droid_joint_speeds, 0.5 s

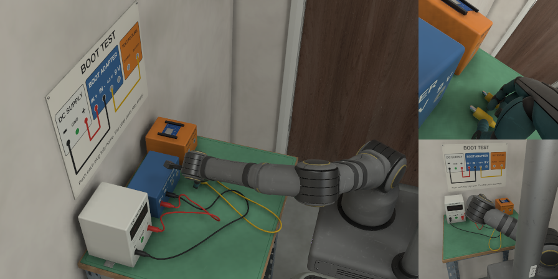R joints -65 64 -67 93 21 60 106, 513 31 4, 20 -4 -98, -18 -98 0, 9, tips 14 24 90, 15 54 91, 5 36 62. Torso joints 482. Base. Camera 159 953 1061, 25 -70 -67, -95 -32 -1

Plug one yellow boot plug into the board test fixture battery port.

[-0.01, 0.00, 0.00, 0.01, 0.00, 0.00, 0.00, 1.00, 0.007, 0.047, -0.025, 0.010, -0.043, -0.024, 0.000, 0.000, -0.008, 0.000, 0.000, 0.000, 0.000]
